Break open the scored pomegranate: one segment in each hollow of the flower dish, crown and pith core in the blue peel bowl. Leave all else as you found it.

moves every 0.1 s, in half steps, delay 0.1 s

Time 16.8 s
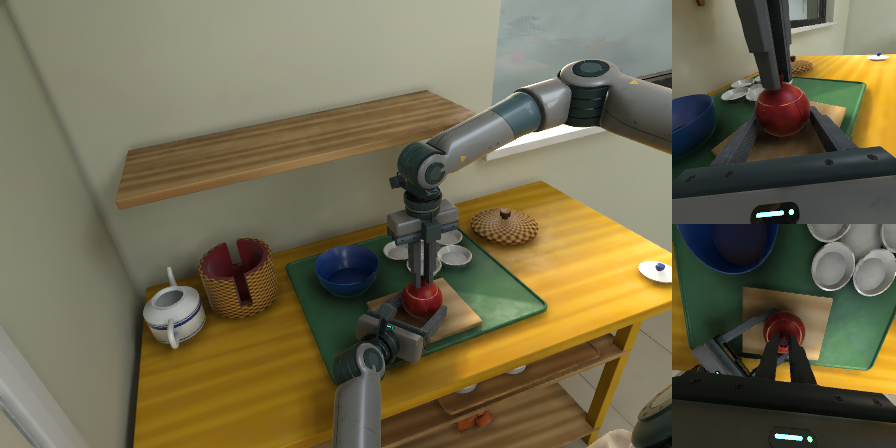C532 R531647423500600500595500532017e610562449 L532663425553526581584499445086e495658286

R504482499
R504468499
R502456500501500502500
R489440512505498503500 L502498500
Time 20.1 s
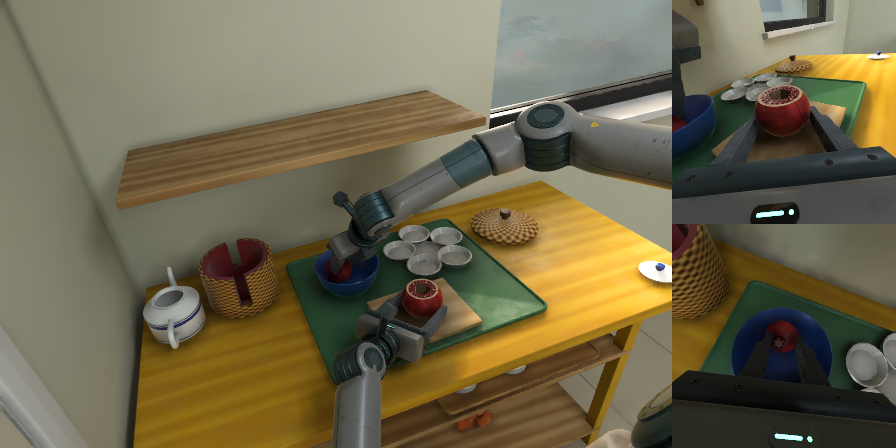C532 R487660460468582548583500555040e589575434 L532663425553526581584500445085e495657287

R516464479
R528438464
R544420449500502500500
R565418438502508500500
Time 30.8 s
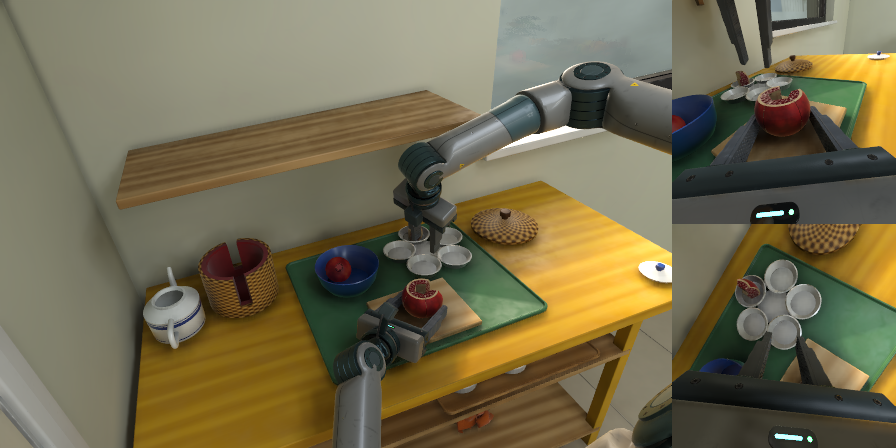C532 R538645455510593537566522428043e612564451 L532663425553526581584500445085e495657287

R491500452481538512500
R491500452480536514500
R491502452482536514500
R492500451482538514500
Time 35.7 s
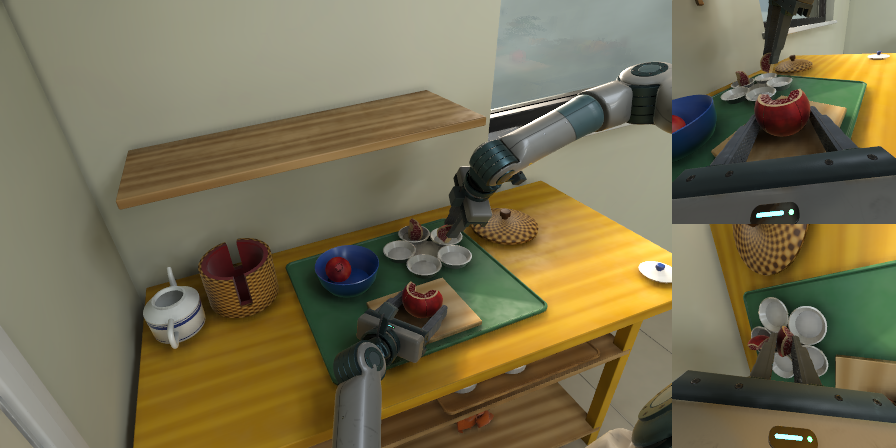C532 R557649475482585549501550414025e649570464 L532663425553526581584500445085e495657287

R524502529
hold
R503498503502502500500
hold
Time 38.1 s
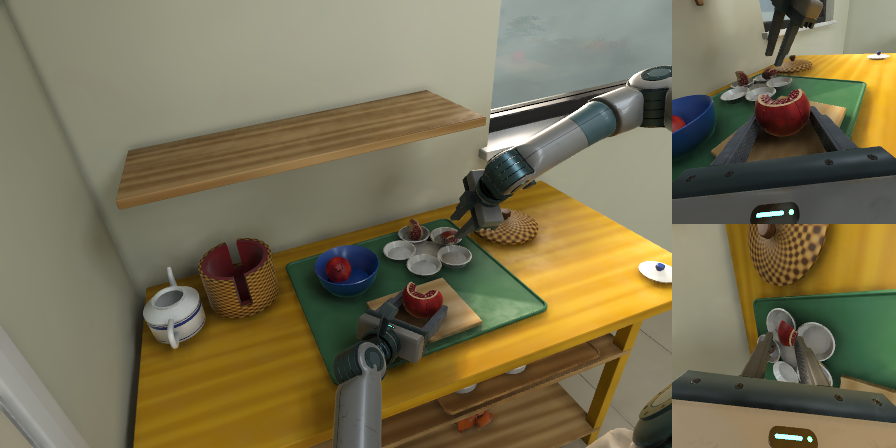C532 R561650476479582553508555417039e653571465 L532663425553526581584500445085e495657286

R457484394474474481503
R457486394474474481500
R456484396474472481500
R459488395474472481500
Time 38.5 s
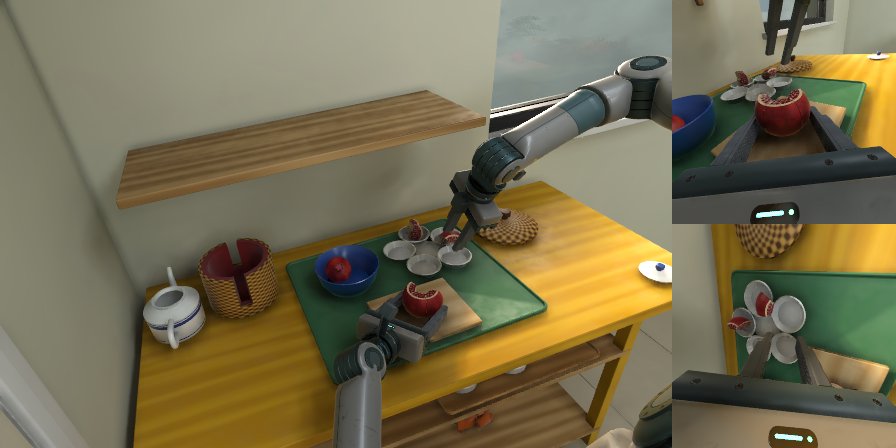C532 R553646458482592536527540412042e643566463 L532663425553526581584500445085e495657287

R459490395474472481500
R457496392474474481500e420498474
R455502392474474481500
R457508392476474482500
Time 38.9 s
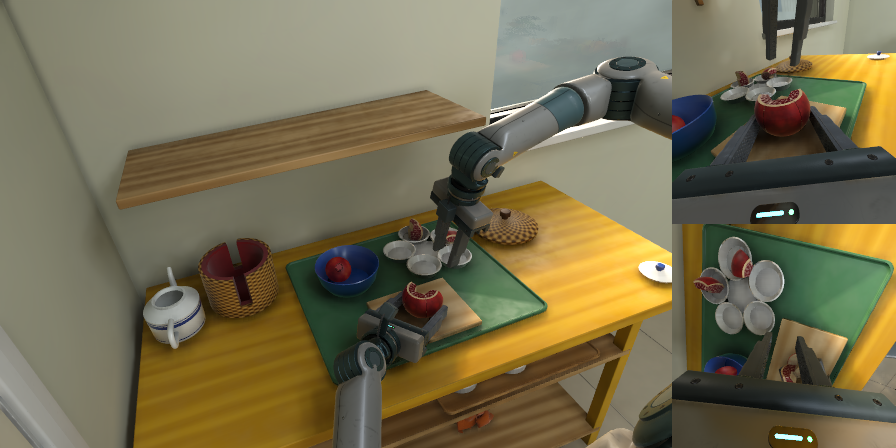C532 R546645442488597521544524413042e630565459 L532663425553526581584500445085e495657287

R461512399477476484500
R471510420481482487500
R479508443485488492500
R489504468493492496500
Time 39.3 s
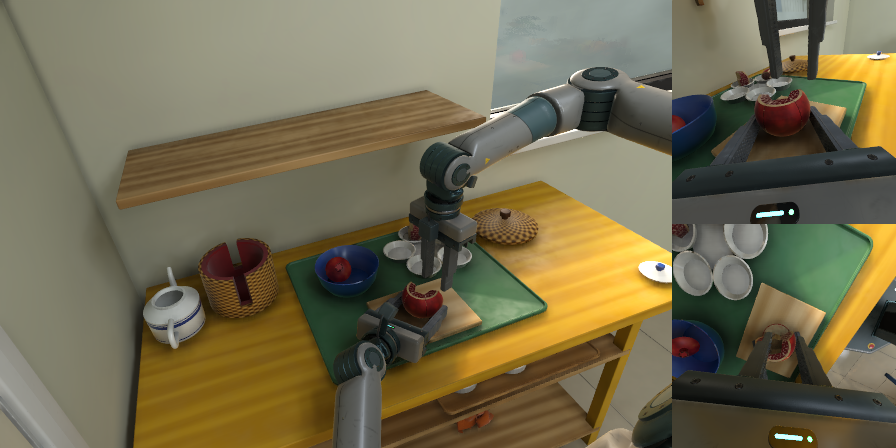C532 R538647422498600503559504420042e616568453 L532663425553526581584500445085e495657287

hold
hold
hold
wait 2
R504498501
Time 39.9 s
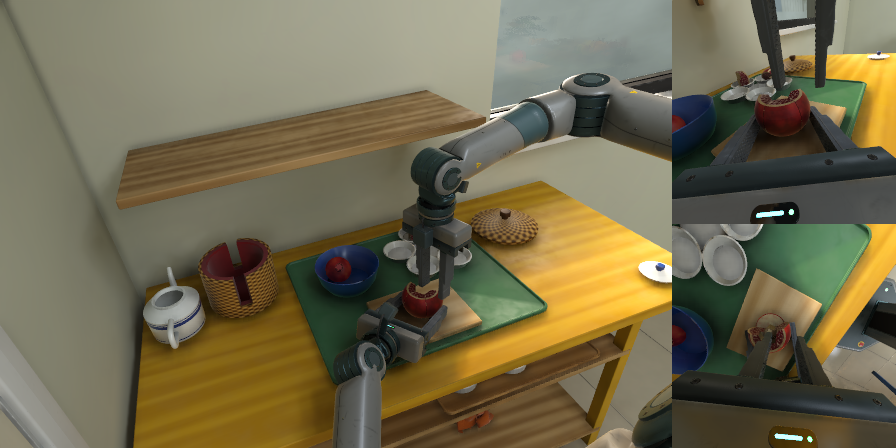C532 R536648418500600500562500422042e613569452 L532663425553526581584500445085e495657286

hold
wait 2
R502508500500502500500
R502518499
R502528499500504500500
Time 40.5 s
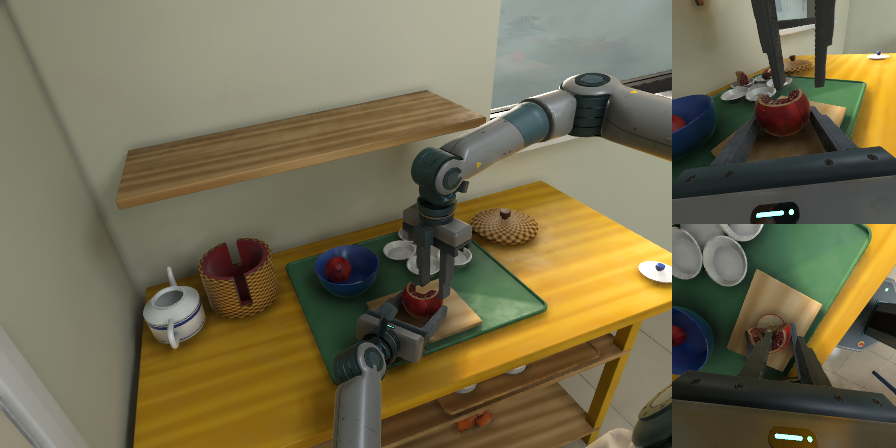C532 R536648418500600500562500422042e613569452 L532663425553526581584500445085e495657286

R502530499
R502530499500504502500
R502526499
R504516499500502500500
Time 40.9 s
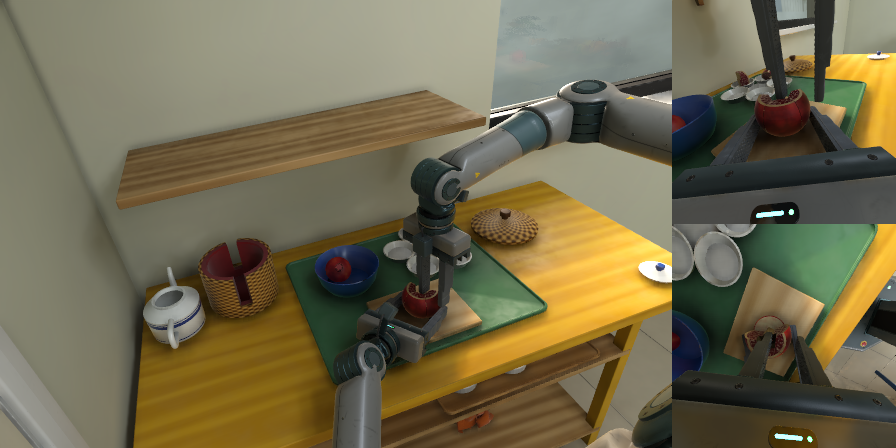C532 R536653418500600500561500420042e613572452 L532663425553526581584500445085e495657286

hold
hold
hold
R502500500500500500479
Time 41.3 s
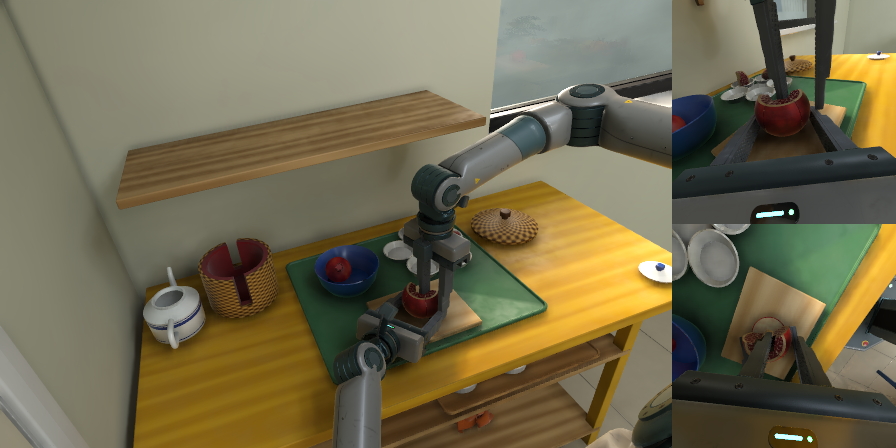C532 R536656418500600500560500420042e613574452 L532663425553526581584500445085e495657286

hold
hold
hold
L502498499500500500519
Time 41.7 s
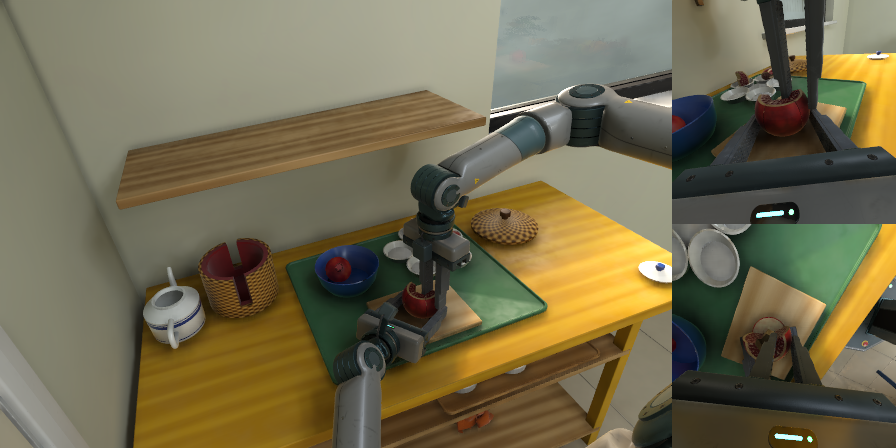C532 R536656418500600500560500420026e613574452 L532663425553526581583500445085e495657286

R502500499500500502494
R504500499500496502500
R506500501500486500500 L502498499500502500500
R507500504500474500500 L502498499500504500500
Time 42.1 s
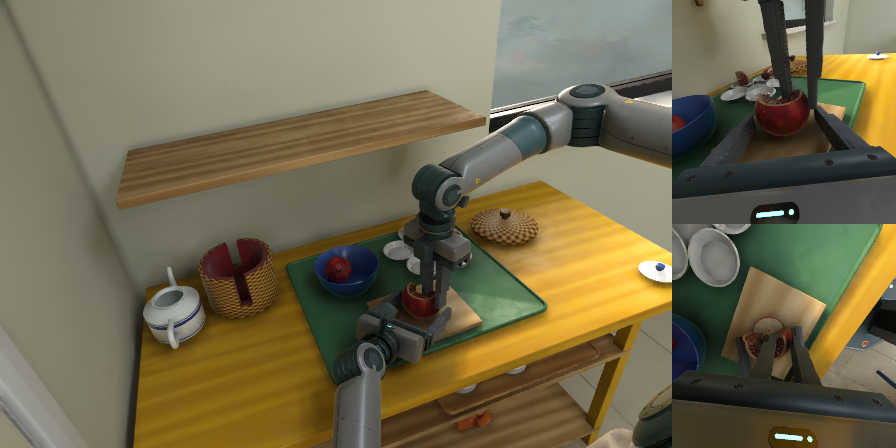C532 R536656418500600500560500420025e613574452 L532663425553526581583500445104e495657286

R508500508500464500500 L502498499500506500500
R510500511500458500500 L504498499500508500500
R510500511500454500500 L504496499500510500500
R509500513502454500500 L504498499500510500500
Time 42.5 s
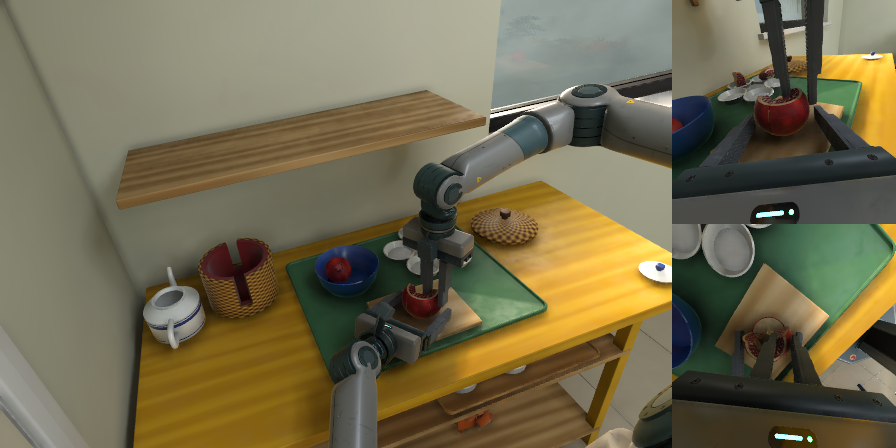C532 R537656419500600499577500436025e614574453 L532663425556526578581500442104e495657287

R507500512502452500500 L505498497500512500500
R507500512502454500500 L505500497500512500500
R505500512500454500500 L505498497500512500500
R505500514500454500500 L504498499500512500500
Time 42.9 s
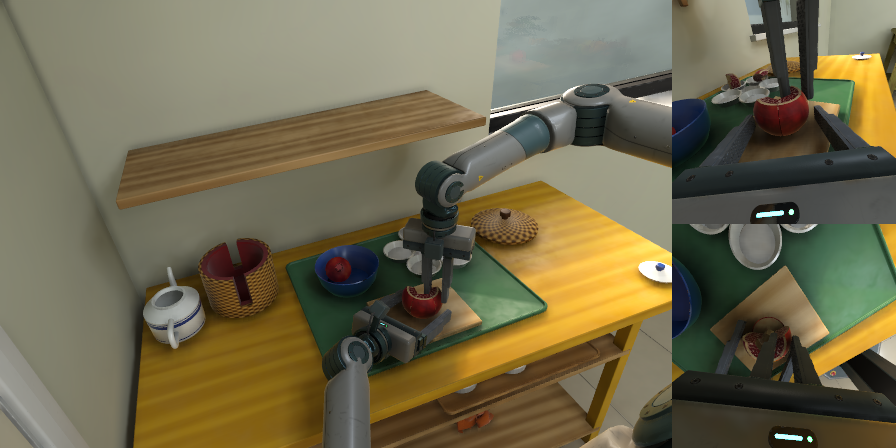C532 R538656421499600500592500461025e616575454 L532663424562526574577500436104e494656290

R505500514500454500500 L504498499500512502500
R503500513502454500500 L505498497500510502500
R503500513502454500500e500498500 L503498497500508500500
R501500513502456500500e500498500 L502498499500506500500
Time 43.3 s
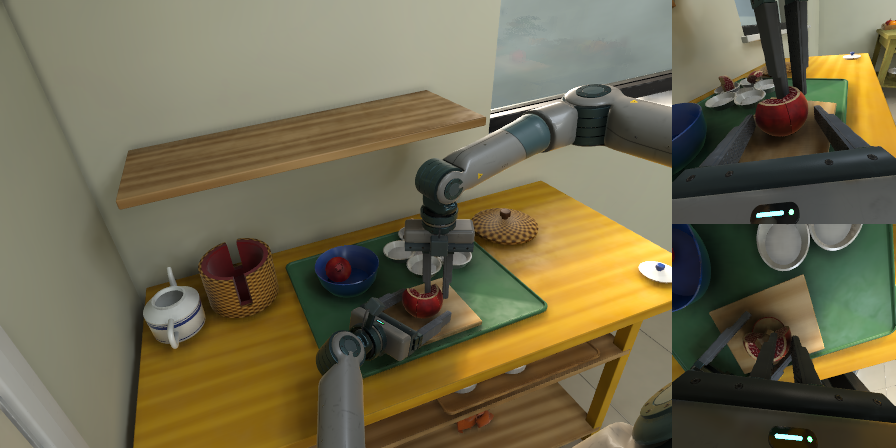C532 R538656423500600499599500489025e617575454 L533663424567526570572500431104e493656293

R501500511502462500500e500500500 L502498500500504500500
R500500506502474500500e500502500 L504498499500504500500
R501500504500486500500
L502498499
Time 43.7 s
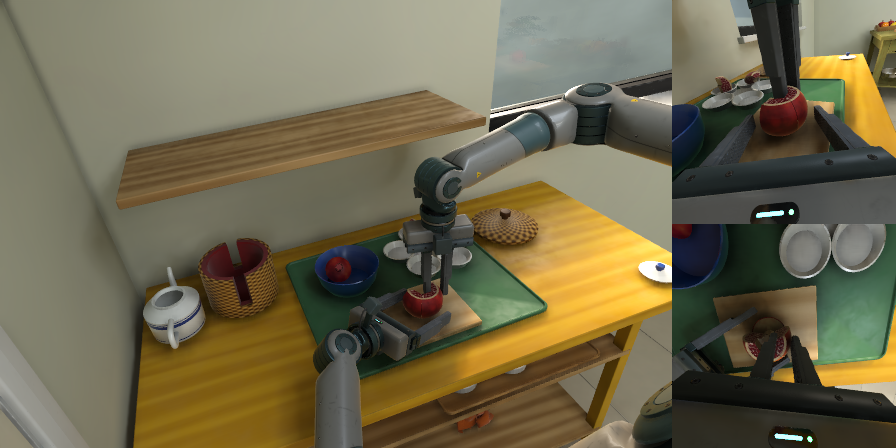C532 R538656425500600500599500510025e617574454 L533663424569526568570500429104e493656294

R502500500
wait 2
L502498500500500502467
L504498501
hold
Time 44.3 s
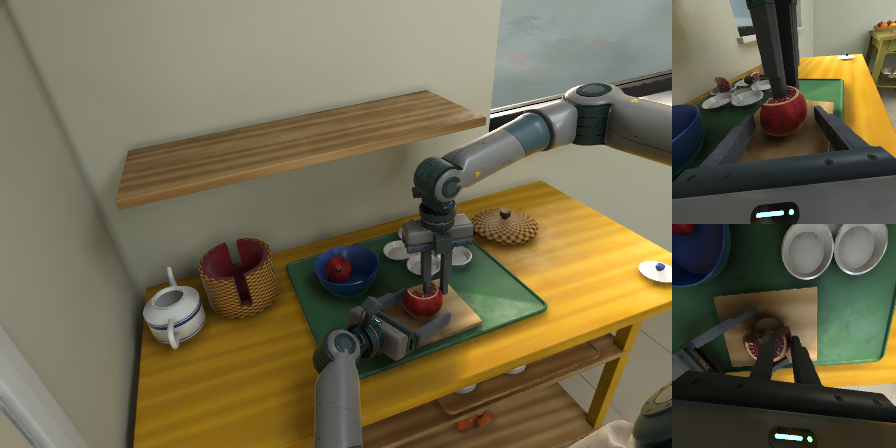C532 R538656425500600499599500512025e617574454 L533663424569526568570500429102e493655294

hold
R504500501500500506500
R506500500499500514500
R508500500499502520500 L504500501500500500504
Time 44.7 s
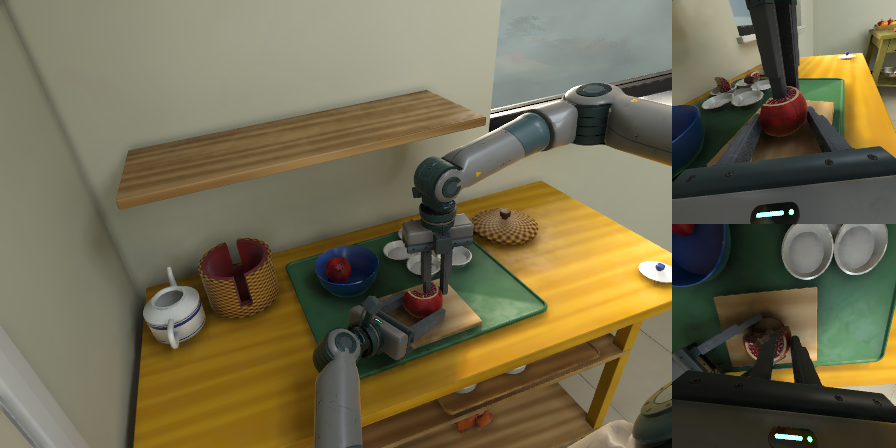C532 R538656425500600499599500512025e618575454 L533663424569526568570500429077e493655294

R510498501498502522500
R510498501497502522500
R508496500497500522500
R508482500498500516500
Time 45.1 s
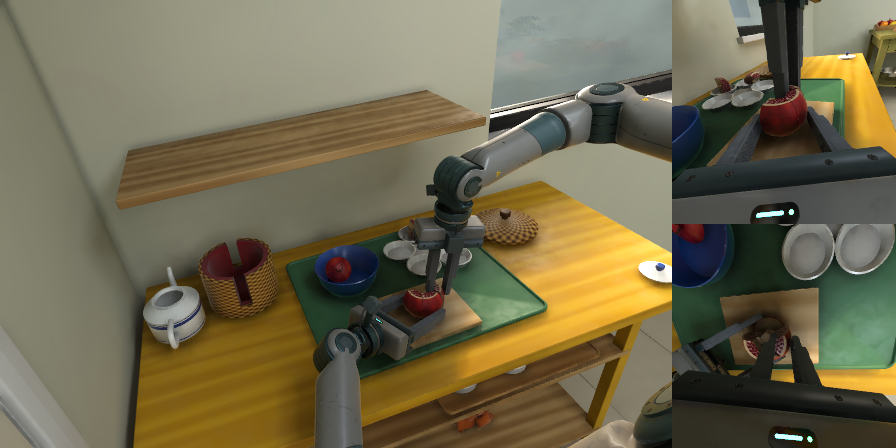C532 R539656425486599499598514511025e627576458 L533663424569526568570500429077e493655294

R510464501502498507500
R511438507508498502500
R508424518513498497500
R495442552521496497500e491446494
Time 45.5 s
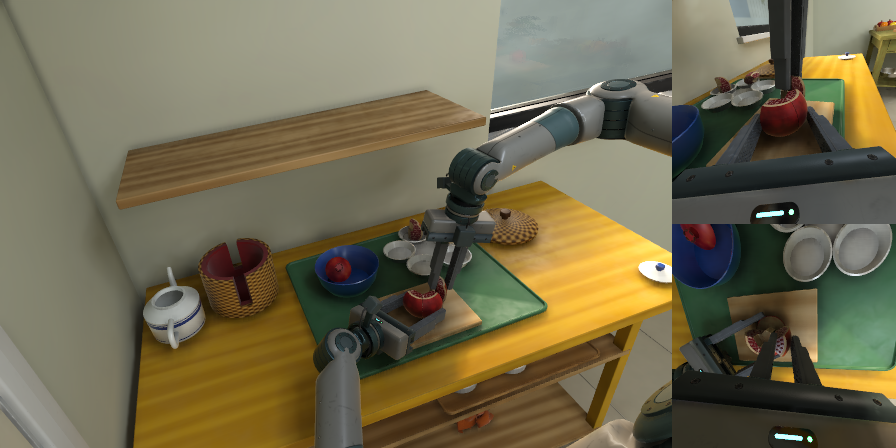C532 R541652426480598499597520512025e632574460 L533663424569526568570500429077e493655294

R482472588526494494500
R472502612531494493500
R467514622533494494500
R465518621534494496500
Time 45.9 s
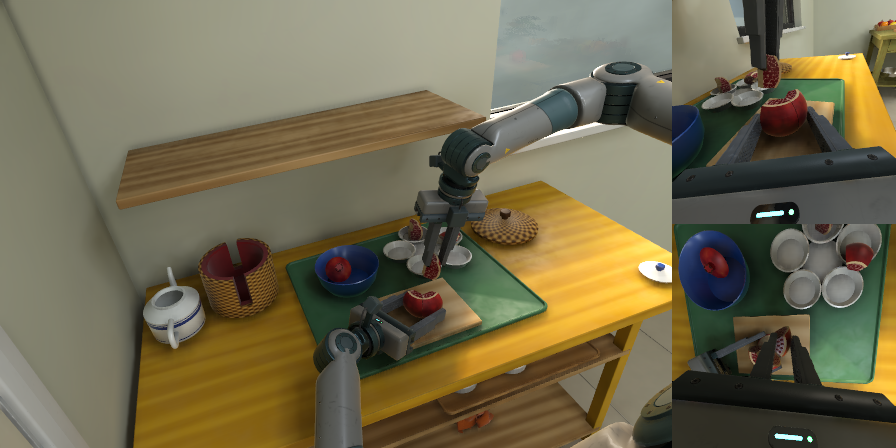C532 R538644439483598513597515518025e629567459 L533663424569526568570500429077e493656294

R467518622534492496500
R468516618532494496500
R471514608530494497500
R477512585523496498500
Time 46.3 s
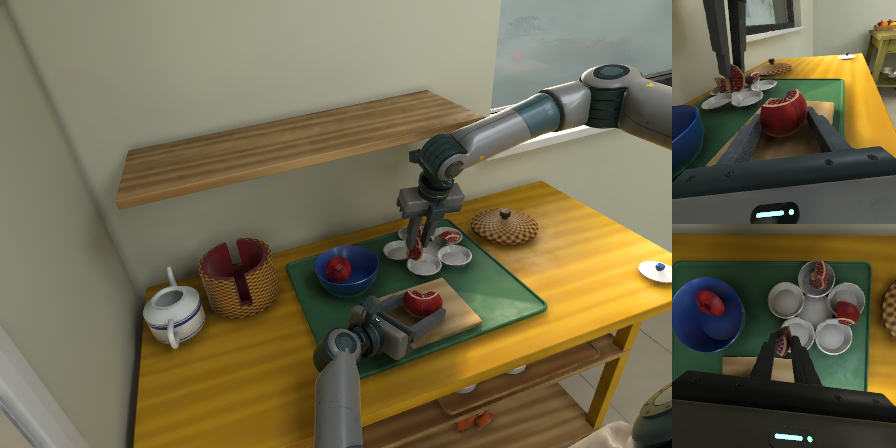C532 R532647461485594531597507524025e624567457 L533663424569526568570500429077e493656294

R483508560517496498500
R492504533
R499500514
hold
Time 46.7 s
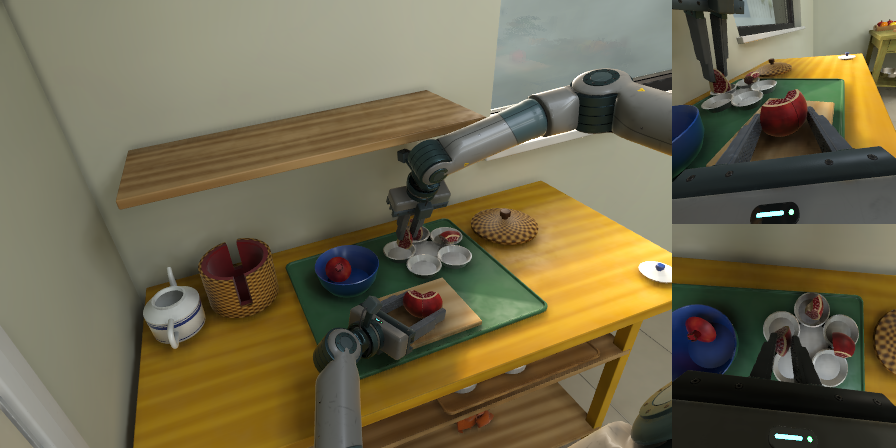C532 R528649473486590541596503527025e620569455 L533663424569526568570500429077e493656294

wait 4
R501498496
hold
hold
hold
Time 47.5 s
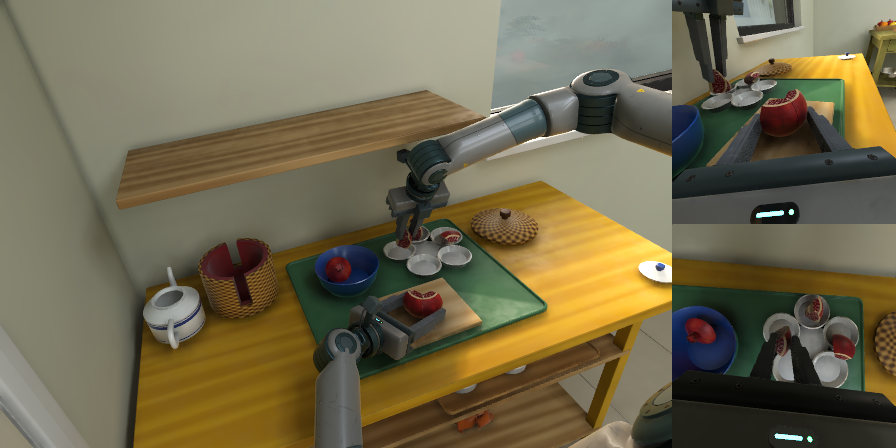C532 R528650473486590541596503527025e620569455 L533663424569526568570500429077e493656294

R503508505
R501520511
R500534516
R500538516
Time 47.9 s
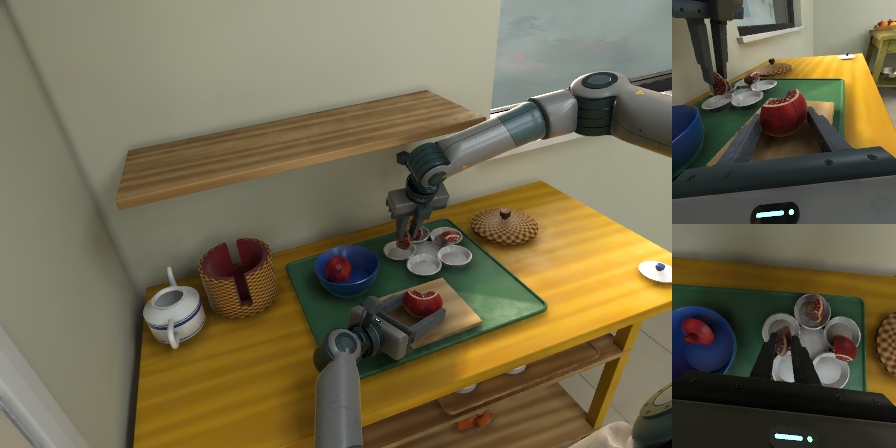C532 R528652474486590541596503527025e620570455 L533663424569526568570500429077e493656294

R501534513
R502526507502500500500
R501514502
R502504500500500500514
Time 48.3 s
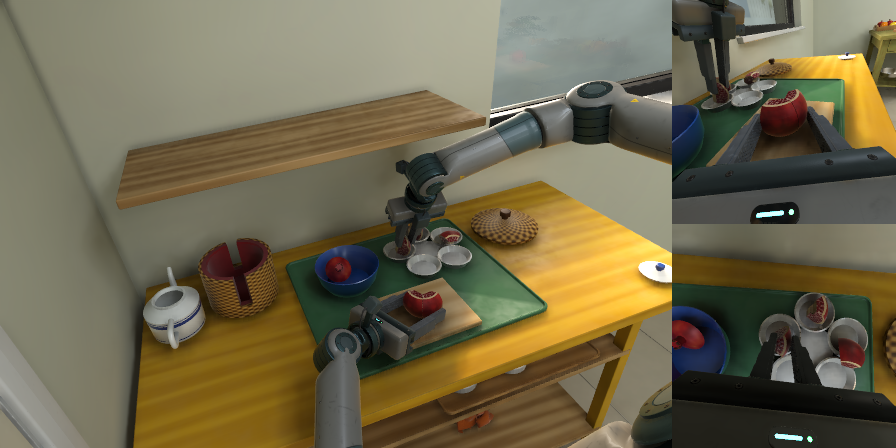C532 R528658476486590541596503527025e619574455 L533663424569526568570500429077e493656294

hold
R503494497
R504480491500498500500
R507464479498496500500
